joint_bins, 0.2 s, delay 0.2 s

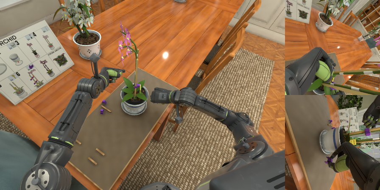R joints 20 50 -20 123 37 -69 -15, 493 -274 859, 42 -33 -85, 69 72 6, 1, tips 15 34 124, 16 56 125, 6 44 65, -10 42 58, -22 41 52. L joints 89 11 -83 64 95 -35 86, 622 -154 1037, -14 -94 -32, -93 1 38, 0, tips 21 -45 80, 17 -48 125, 6 -44 74, -10 -40 66, -22 -38 60. Torso joints 340. Base. Camera 175 143 1573, 43 -42 -80, -63 -77 7

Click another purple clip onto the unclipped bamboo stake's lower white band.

131 127 146 124 145 120 153 0 128 128 128 128 128 128 128 128 128 128 128 128 128 128 128 120 126 137 129 136 127 115 0 128 128 128 128 128 128 128 128 128 128 128 128 128 128 128 128 128 128 128
